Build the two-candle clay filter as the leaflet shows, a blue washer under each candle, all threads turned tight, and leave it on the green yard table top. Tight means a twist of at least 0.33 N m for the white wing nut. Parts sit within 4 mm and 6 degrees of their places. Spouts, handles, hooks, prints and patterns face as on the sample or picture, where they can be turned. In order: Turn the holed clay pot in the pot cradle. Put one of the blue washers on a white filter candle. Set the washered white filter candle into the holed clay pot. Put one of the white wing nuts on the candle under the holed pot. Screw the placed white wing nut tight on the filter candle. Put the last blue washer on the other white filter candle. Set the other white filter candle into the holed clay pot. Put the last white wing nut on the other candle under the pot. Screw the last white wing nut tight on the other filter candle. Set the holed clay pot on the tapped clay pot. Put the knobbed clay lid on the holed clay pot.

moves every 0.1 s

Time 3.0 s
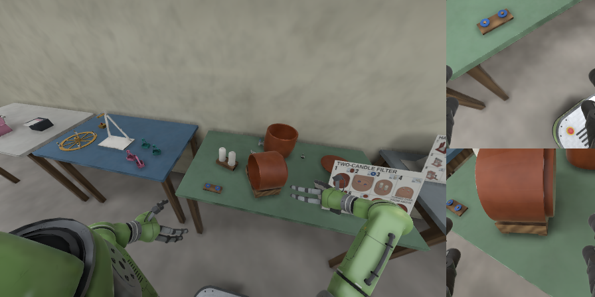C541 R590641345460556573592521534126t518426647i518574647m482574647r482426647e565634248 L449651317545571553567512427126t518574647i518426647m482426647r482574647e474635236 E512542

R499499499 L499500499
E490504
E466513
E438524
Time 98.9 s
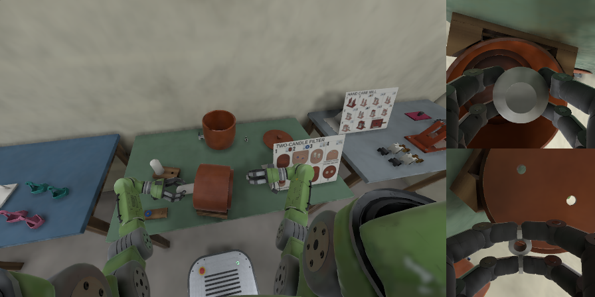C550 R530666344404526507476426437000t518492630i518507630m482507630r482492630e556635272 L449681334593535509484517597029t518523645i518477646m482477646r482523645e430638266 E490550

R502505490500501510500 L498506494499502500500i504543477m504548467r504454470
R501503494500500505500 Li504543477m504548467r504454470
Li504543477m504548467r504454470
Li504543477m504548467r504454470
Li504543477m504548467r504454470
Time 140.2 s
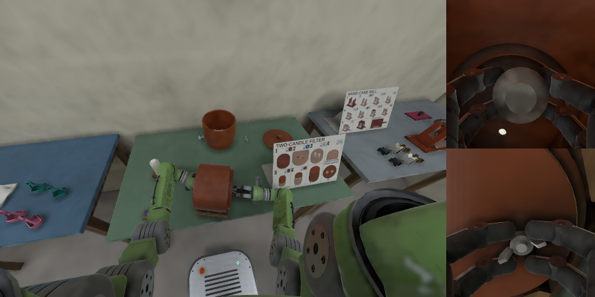C550 R512681333401499511502596528007t518489630i518512631m482511631r482488631e550643263 L489681336590539481512518598029t519522645i518477645m482477646r482524645e444637273 E490550

R500499499472500503500i500499499 Li506543476m505548466r505454469
R500499499487500501500 Li506543476m505548466r505454469
Li506543476m505548466r505454469
Rr500500501 Li506543476m505548466r505454470
R500500499500500500500 Li506543476m505548466r505454470
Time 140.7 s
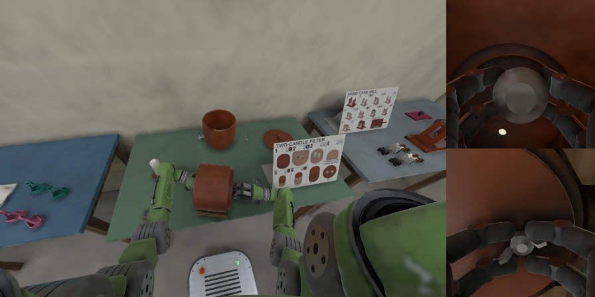C550 R512681333401500511501599510007t518489630i518512631m482511631r482489630e551642264 L489681336590539481512518598029t519522645i518477645m482477646r482524645e444637273 E490550

R501500499485500502500r500499501 Li506543476m505548466r505454469
R501499499463500504500 Li506543476m505548466r505454469
R501499499450500505500i500499499 Li506543476m505548466r505454469
R501499499447500506500e501496504 Li506543476m505548466r505454469
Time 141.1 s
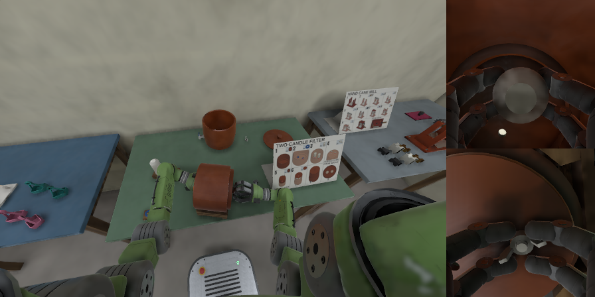C550 R512681333401500511496594467007t518489630i518512631m482511631r482489631e551640265 L489681336590539481512518598029t519522645i518477645m482477646r482523645e444637273 E490550

R502499499466500504500 Li506543476m505548466r505454469
R503499499495500500500 Li506543476m505548466r505454469
R507499498514500498500 Li506543476m505548466r505454469
R513499498520500498500i500498499 Li506543476m505548466r505454469
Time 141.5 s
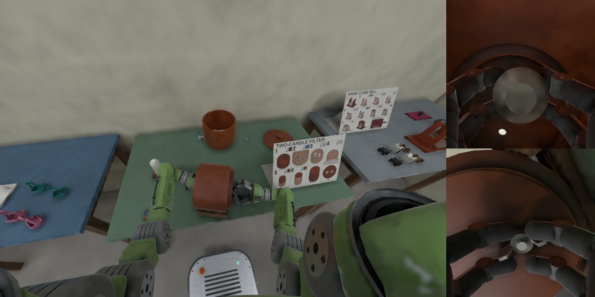C550 R514681332401500511494586449007t518489630i518512630m482511631r482488631e551640265 L489681336590539481513518598029t519523645i518477645m482477646r482524645e444637273 E490550

R512499498530500497500i500499500 Li506543477m505548466r505454470
R506500499542500495500i500500501 Li506543477m505548466r505454470
R501500499549500494500 Li506543476m505548466r505453469
R500499499552500494500 Li506543476m505548466r505453469
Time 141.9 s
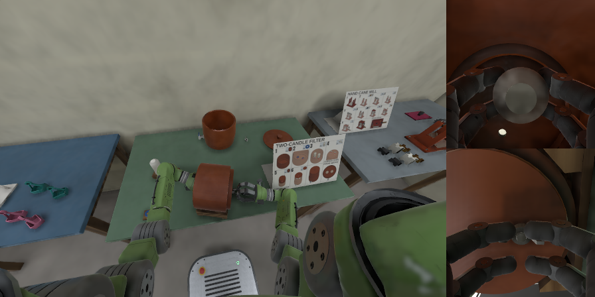C550 R517681332401500511500600501006t518489630i518511631m482511631r482488631e552642265 L489681336590539481513518598029t519523645i518477645m482477646r482524645e444637274 E490550

R500499499552500495500 Li506543477m505548466r505454470
R500500499552500495500 Li506543477m505548466r505454470
R499500499552500494500 Li506543477m505548466r505454470
R499499499552500494500 L500499499500500499500i506543476m505548466r505453469
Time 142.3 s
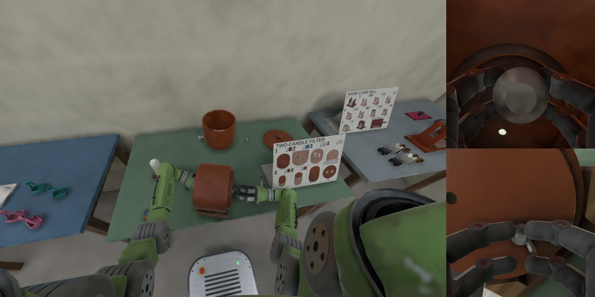C550 R517681332401500511507572569006t518489630i518511631m482511631r482488631e551644264 L489681336590539481513518598029t519523645i518477645m482477646r482524645e444637273 E490550

R500499498552500495500 Li506543476m505548466r505453469
R500499499552500495500 Li506543477m505548466r505454470
R500499499552500494500 Li506543477m505548466r505454470
R500499499551500494500 Li506543477m505548466r505453470
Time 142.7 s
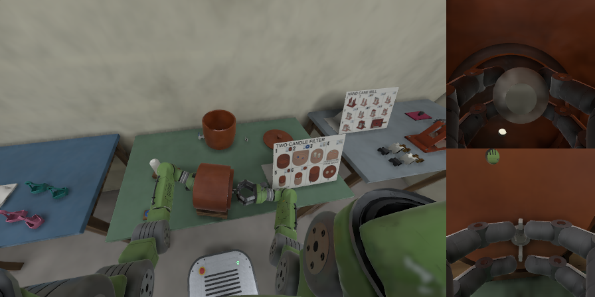C550 R517681332401500511511504599006t518489630i518511631m482511631r482488631e551645263 L489681336590538481513518598029t519523645i518477645m482477646r482524645e444637273 E490550

R500500499551500495500 Li506543476m505548466r505453469
R500500499552500495500 Li506543476m505548466r505453469
R500499499552500494500 Li506543477m505548466r505454470
R499499499552500494500 Li506543477m505548466r505454470
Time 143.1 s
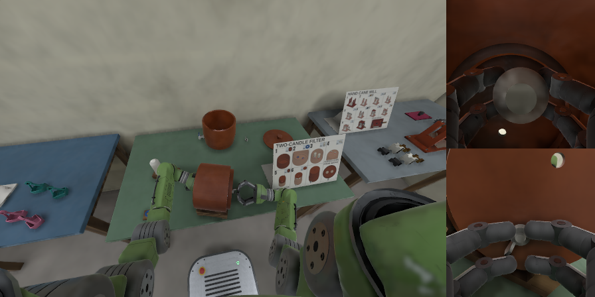C550 R517681332401500511508435576006t518489630i518511631m482511631r482488631e551646263 L489681336590538481513518598029t519522645i518477645m482477646r482524645e444637273 E490550

R494499500543500495500 Li506543476m505548466r505453469
R486499501530500497500 Li506543476m505548466r505453469
R486499501501500500500 Li506543477m505548466r505453470
R492500499471500503500 Li506543477m505548466r505454470
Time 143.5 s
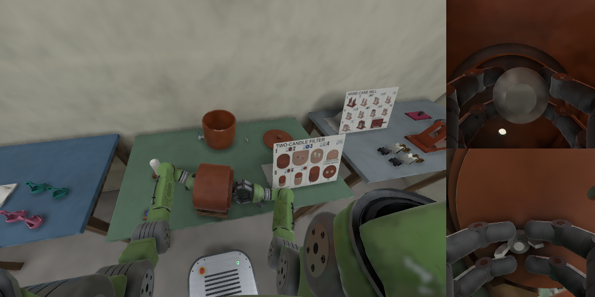C550 R513681333401500510505411545006t518489630i518511631m482511631r482488631e550647262 L489681336590538481513518598029t519523645i518477645m482477646r482524645e444637273 E490550

R498500499467500504500 Li506543477m505548466r505454470
R500500499483500502500 Li506543476m505548466r505453469
Li506543476m505548466r505453469
Ri500501500 Li506543476m505548466r505453469
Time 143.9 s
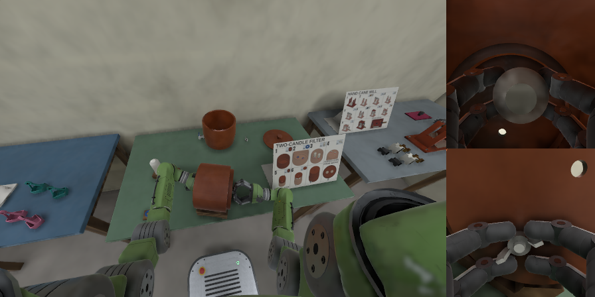C550 R512681333401500510507428569006t518489630i518511631m482511631r482489631e550647262 L489681336590538481513518598029t519522645i518477645m482477646r482524645e444637274 E490550

R500499499499501500500 Li506543477m505548466r505453470
R500499499485500502500 Li506543477m505548466r505453470
R500499499465500504500 Li506543476m505548466r505453469
R500499499452500505500 Li506543476m505548466r505453469
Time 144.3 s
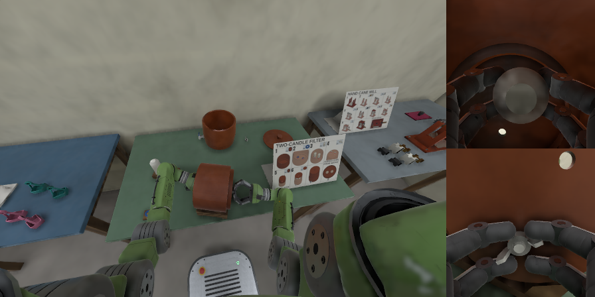C550 R512681333401500511509446584006t518489630i518511631m482511631r482489631e550646262 L489681336590538481513518597029t519522645i518477645m482477646r482523645e444637274 E490550

R500499499449500505500 Li506543476m505548466r505454469
R500499499462500504500i500501500 Li506543477m505548466r505454470
R500499499482500502500 Li506543477m505548466r505454470
Rr500499500 Li506543477m505548466r506454470
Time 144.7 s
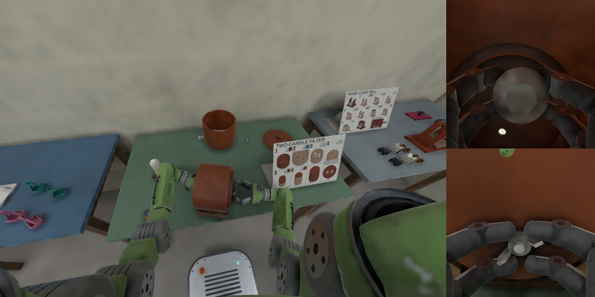C550 R512681333401500511511495599006t518489630i518511630m482511631r482489631e550646262 L489681336590538481513518597029t519522645i518477645m482477646r482523645e444637274 E490550

Li506543476m505548466r506453469
R500499499499500500500 Li506543476m505548466r506453469
R500499499486500501500 Li506543476m505548466r506453469
R500498499467500503500 Li506543477m505548466r506453469
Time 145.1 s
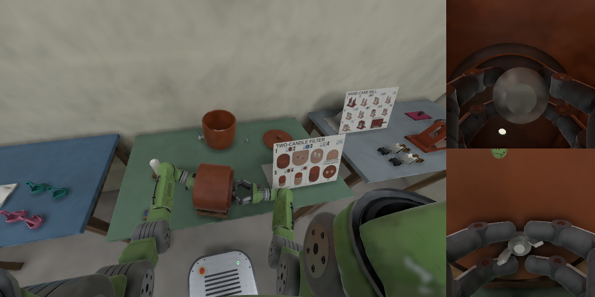C550 R512681333401500511511508599006t518489630i518511630m482511631r482489630e550645262 L489681336590538481513518597029t519522645i518477645m482477646r482523645e444637274 E490550

R499498499455500505500 Li506543477m505548466r506454469
R499498499453500505500i500501501r500498501 Li506543476m505548466r506454469
R500498499466500504500i500501501r500497501 Li506543476m505548466r506453469
R500499499483500502500 Li506543476m505548466r506453469
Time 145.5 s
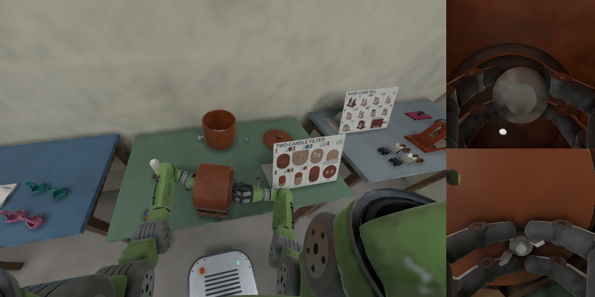C550 R512681333401499511508557582007t518489630i518512631m482511631r482491630e550644263 L489681336590538481512519597029t519522645i518477645m482477646r482523645e444637273 E490550

Rr500496501 Li506543476m505548466r506454469
Li506543477m505548467r506454470
Rr500495502 Li506543477m505548467r506454470
R500499499487500501500 Li506543476m505548466r506454469
R499499499471500502500r500495502 Li506543476m505548466r506454469
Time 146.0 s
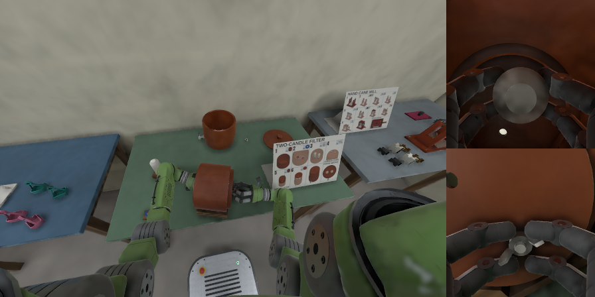C550 R512681333401499511508562578007t518489630i518512630m482511631r482490630e550644263 L489681336590538481512519597029t519522645i518477645m482477646r482523645e444637274 E490550

R499498499472499502500i500501501r500494502 Li506543476m505548466r506454469
R500499499484500502500 L500500500i506543476m505548466r506454469
Li506544476m505548466r506453469
R500500501r500493502 Li506544476m505548467r506454469
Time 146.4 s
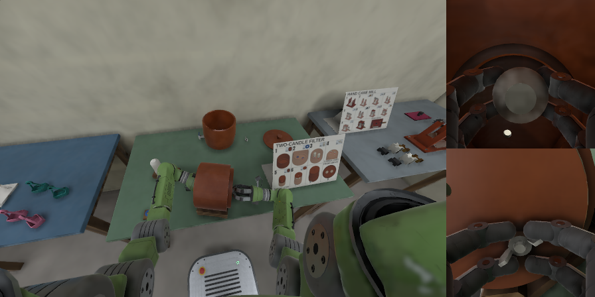C550 R512681333401499511507577564006t518489630i518511630m482511631r482490630e550644264 L489681336591537480512522597028t519521645i518477645m482477645r482523645e444637275 E490550

Lt498473488i503540480m502544472r502457474
R500499501503499499500i500503501 Lt499488496i503520494m503523491r503478492
R501499500516499498500r500493503 Lt500501500i500501500m500500501r500500501
R504499500517500498500 Li500499500m500499500r500501500
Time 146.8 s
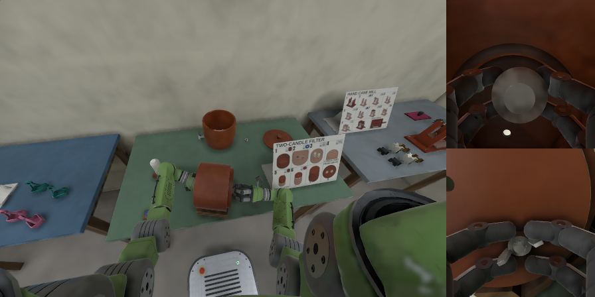C550 R512681333401499511507567573007t518489630i518512631m482511631r482488630e550644264 L489681336591537480512521597031t520521645i518475646m482476646r482523646e444637275 E490550

R508499500509500498500i500502501 Lt500502500m500499500r500502500
R508499499503500499500i500501500 Lt499503500i500501500m500499499r500503500
Ri500499500r500499500 Lt500504500i500501500m500499499r500504500
Ri500498499r500500499 Lt500503500i500502499r500502500
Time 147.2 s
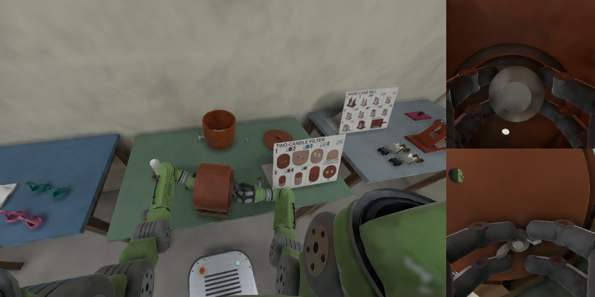C550 R515681333401500511509560580008t518489630i518513631m482511631r482484633e551644263 L489681336591538481513519597038t519525645i518471646m482472646r482526646e444637274 E490550

Rr500501498 Lt500501500
Rt500498501i500501500m500502500 Lr500501500
R503499499t500492501i500507500m500507500r500494498 L495500499t499506501i500496500m500495500r500506501
R507499499t500487501i500512500m500513500r500487497 L489500500t499507501i500495501m500493501r500507501
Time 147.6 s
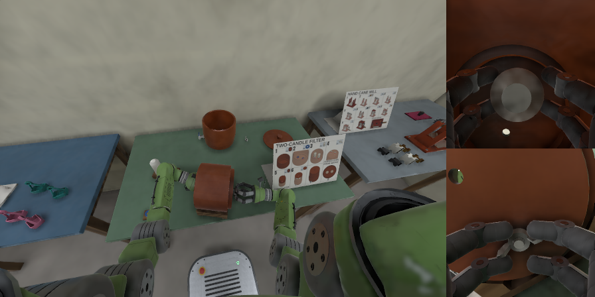C550 R515681332401500511509560579015t518484631i518515631m482515631r482483631e551644263 L488681336591538481513518598043t519529646i518470646m482469646r482530646e443637274 E490550

R512499498t500485501i500515500m500515500r500481497 L482499501t499507501i500494501m500493501
R515499497r500482498 L475499502i500497500m500497500
R518500496r500493500 L468500500500498500500i500499500m500501500
R520499497t500498500r500502501 L463500497500495500500m500501500r500501500
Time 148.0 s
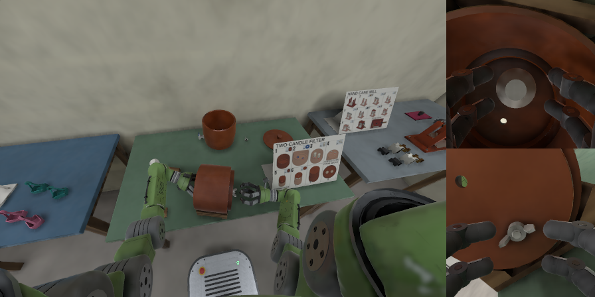C550 R522681332401500511509560579040t518471632i518528631m482528631r482466629e552643265 L477681336591538483510518598052t518534647i518466646m482465646r482534647e439636276 E490550

R520496499t500500499 L460500495499491500500
R517492500501499498500t500500499r500504501 L461498495497488499500
R509485505501498497500e503498504 L467496497493487499500
R501478510502497496500e500498503 L475494501490487499500
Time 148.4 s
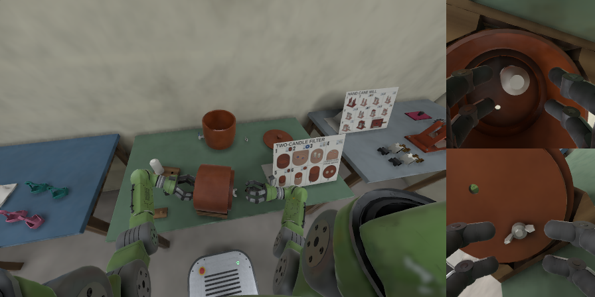C550 R528677333400503509509559580041t518471631i518528631m482528631r482471630e555642267 L462680336593536497494525597052t518534647i518466647m482465646r482534647e434637271 E490550

R494474513503496495500e498497503 L482492505487487500500
R491471514503497494500 L485492507486488500500
R490469514503497494500 L486491507485488500500
R490468514503497495500 L486491507485487499500
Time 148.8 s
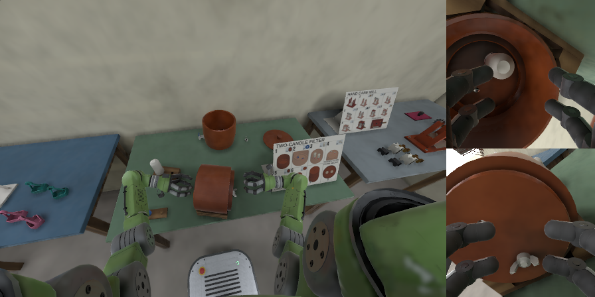C550 R524665339401511505510555583041t518471631i518528631m482528631r482471630e554641268 L455677339593537506477544587052t518534647i518466647m482465646r482534647e432636269 E490550

R489468514503497494500 L486490506486487499500
R489467513503498494500 L486490506486487499500
R488468512504498494500 L486490507486487500500
R487468512504498494500 L486491507485487499500
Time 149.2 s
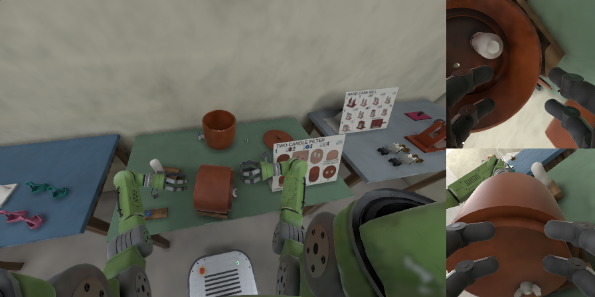C550 R519653345402520502512550586041t518471631i518528631m482528631r482471630e554638271 L449674343591538516462561569052t518534647i518466647m482465646r482534647e431635267 E490550

R485469512503498494500 L486490507485487499500
R481471511503498494500 L486490507486487499500
R476474509503497494500 L486491507486487499500
R472477506503497495500 L486491506486487499500
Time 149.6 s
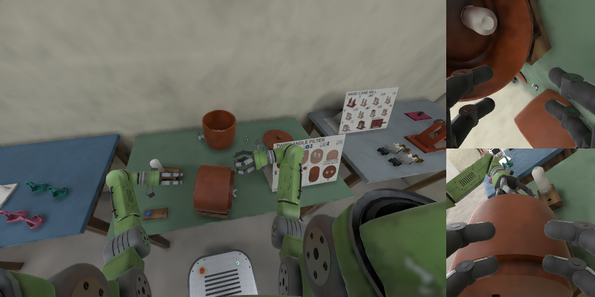C550 R512642349404528500513546588041t518471631i518528631m482528631r482471630e552635275 L444670346588541524453573550052t518534647i518466647m482465646r482534647e430634266 E490550

R469482504502497495500 L486490506486487499500e498499499
R467486502503497494500 L486490506486487499500e497499500
R466490500503497494500 L486490507486487499500e497497501
R466492498503497494500 L486490507486487499500e497495501
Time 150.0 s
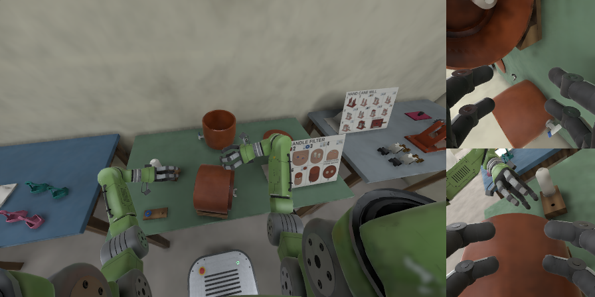C550 R496636351407537496512541590041t518471631i518528631m482528631r482471630e549634279 L437666350583546532447582520052t518534647i518466647m482465646r482534647e429632266 E490550

R465495497502497494500 L487491506486487500500e497496501
R465496497503497495500 L487490506486487500500
R466496496503497495500 L487490506486486499500
R466497495503498494500 L487490507486486499500
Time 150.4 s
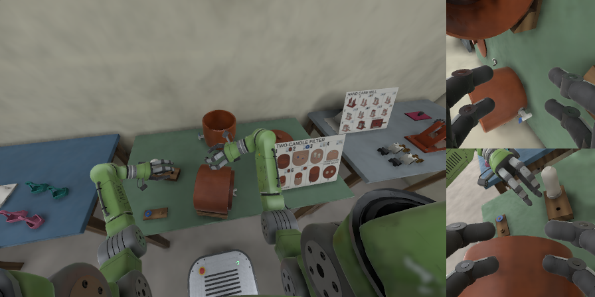C550 R482635349411545493511536592041t518471631i518528631m482528631r482471630e545633281 L431663353576552538446584492052t518534647i518466647m482465646r482534647e428631266 E490550

R466498495503498494500 L487491506486486499500
R466499494503498495500 L487490506487487499500
R466501493504498495500 L488490506487486499500
R466504492504498495500 L488490506487486500500
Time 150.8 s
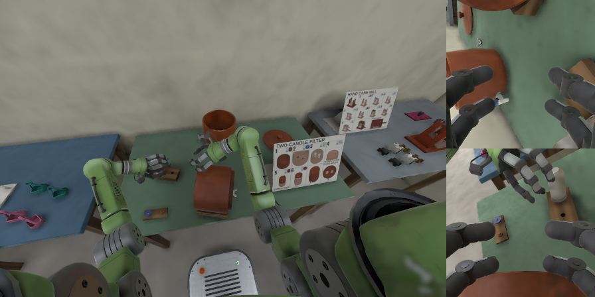C550 R467636347415553493511531594041t518471631i518528631m482528631r482471630e540632282 L425659356569559542452580465052t518534647i518466647m482465646r482534647e427628267 E490550

R468508491503498494500 L488491506487486500500
R470511489503498494500 L489491505487486500500
R471514488503498495500 L489491505487486500500
R471515486503498495500e488505499 L489490505487485500500
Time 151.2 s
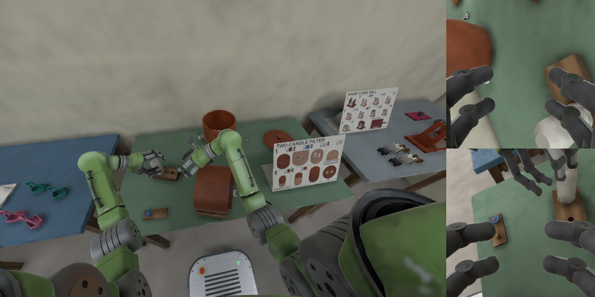C550 R454641343420560492510526596041t518471631i518528631m482528631r482471630e534632282 L420656358561567543462572441052t518534647i518466647m482465646r482534647e426624269 E490550

R472516486503498494500 L489490505487485499500
R473516486503498494500 L490490505487485499500
R474517486503498495500 L490490505488485500500
R475518485503499495500 L490491504488485501500
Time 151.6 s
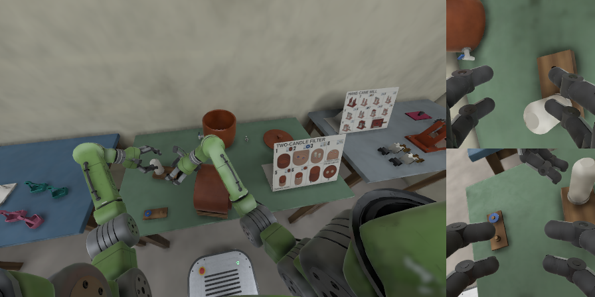C550 R442648337426567492509521597041t518471631i518528631m482528631r482471630e529632281 L415652361552575542478559422052t518534647i518466647m482465646r482534647e426620271 E490550

R476519484503499495500 L490490503488485501500
R476519484503499496500 L491490503488485500500
R476519484503499496500 L492491503488485500500
R476519484503499495500 L492491503488484501500
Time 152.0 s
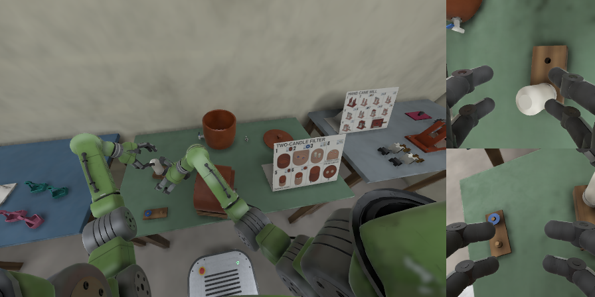C550 R431656331431572494509517598041t518471631i518528631m482528631r482471630e525633279 L410648362543582539496544410052t518534647i518466647m482465646r482534647e425615275 E490550

R477520483503499495500 L492491502489484501500
R477520483503499496500 L492491502489484501500
R477520483503499496500 L492490501489484501500
R477519483503499496500 L493490501489484501500
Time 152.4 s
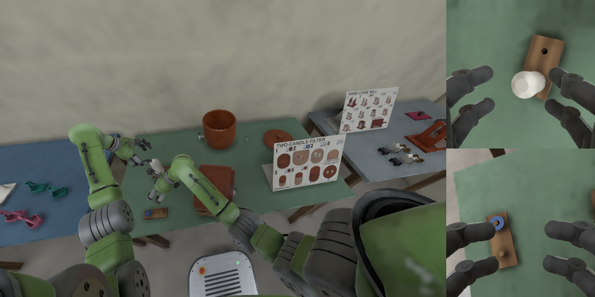C550 R421666324436577496509512599041t518471631i518528631m482528631r482471630e520633278 L406645363533588534518529406052t518534647i518466647m482465646r482534647e424610278 E490550

R478519482504499496500 L493491501489484501500
R478519482504499496500 L493491500489484501500
R479520482504499496500 L494490499489484501500
R479519482504499496500 L495490499490484502500
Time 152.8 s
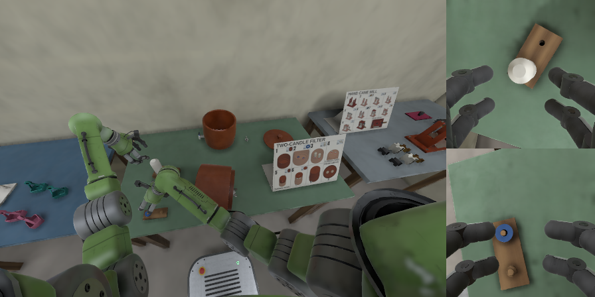C550 R412675317442581499507506600041t518471631i518528631m482528631r482471630e514633276 L403642363525593526540514409052t518534647i518466647m482465646r482534647e424603281 E490550

R479519482504499496500 L495491499490484502500
R480518482504499496500 L496492499490484502500
R483514483504499497500 L497494499492486502500
R486510486503500498500 L499496499494489502500
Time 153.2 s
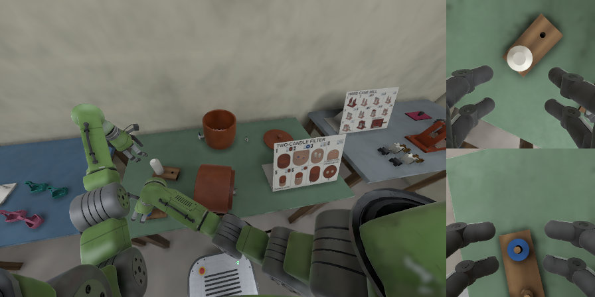C550 R404682310446584503506500600041t518471631i518528631m482528631r482471630e507631274 L400639363518597518558505419052t518534647i518466647m482465646r482534647e424597285 E490550

R492506491502500499500 L500497499496494501500
L501498499498498501500
R501499499500500500500
hold
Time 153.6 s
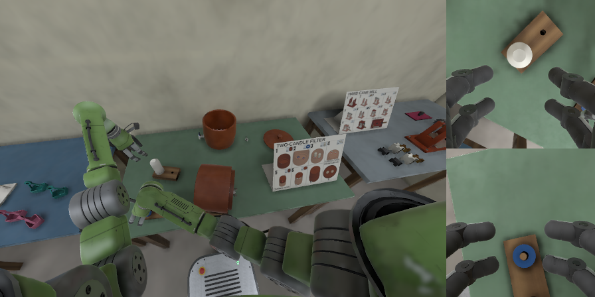C550 R402683309447585504506499600041t518471631i518528631m482528631r482471630e505631273 L400639363516597516561503421052t518534647i518466647m482465646r482534647e425596286 E490550

hold
hold
R502500500
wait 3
R502504500
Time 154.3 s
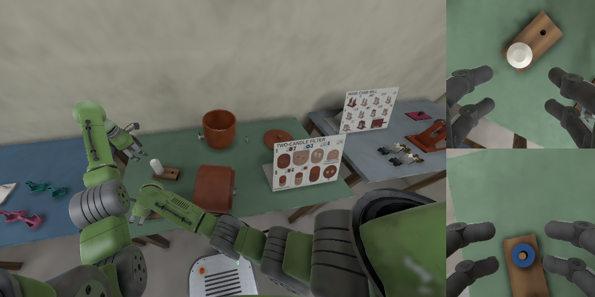C550 R402683309447585504506499600041t518471631i518528631m482528631r482471630e506631273 L400639363516597516561503421052t518534647i518466647m482465646r482534647e425596286 E490550

R502510501
R501516501
R501517501500500500500
R501517500
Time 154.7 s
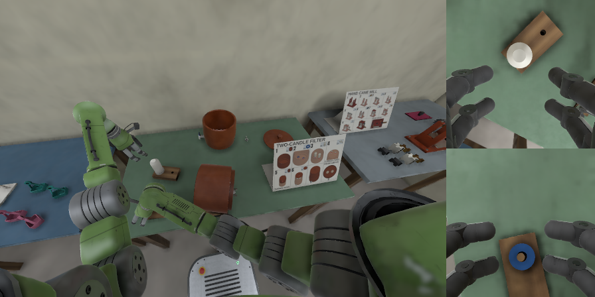C550 R403689310447585504506500600041t518471631i518528631m482528631r482471630e505631274 L400639363516597516561503421052t518534647i518466647m482465646r482534647e425596286 E490550

R501514500
R502511499
R501506499
R501502499
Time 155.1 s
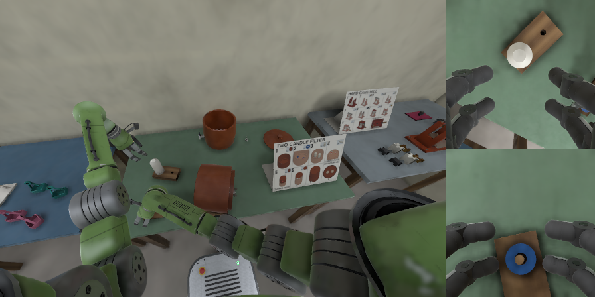C550 R403694310447585504506500600041t518471631i518528631m482528631r482471630e505631274 L400639363516597516561503421052t518534647i518466647m482465646r482534647e425596286 E490550

hold
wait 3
Rt500503500i500497500m500497500r500503500
Rt500505500i500495500m500495500r500505500
Ri500495500m500495500
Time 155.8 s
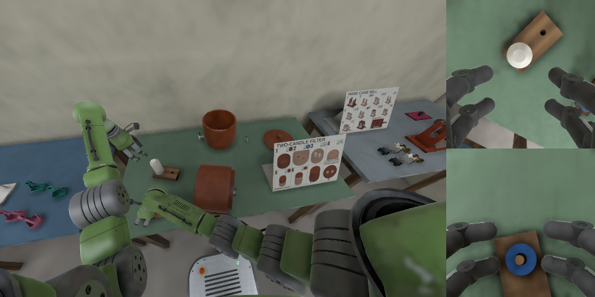C550 R403694310447585504506500600036t518474631i518526631m482526631r482473630e505632274 L400639363516597516561503421052t518534647i518466647m482465646r482534647e425596286 E490550

Rt500503500i500495500m500495500r500505500
Rt500502500i500495500m500495500r500505500
Rt500502500i500495500m500495500r500505500
Rt500503500i500495500m500495500r500505500
